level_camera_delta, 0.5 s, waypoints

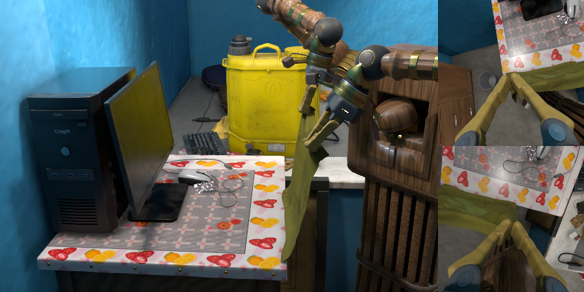R 217 369 1176, -26 97 3, 13 0 99, 1. L 187 368 914, -56 83 5, 8 0 100, 1. Camera 645, -2 37 93, 100 4 0

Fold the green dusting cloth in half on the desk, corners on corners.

R490551502500500496499 L490551501500500500499
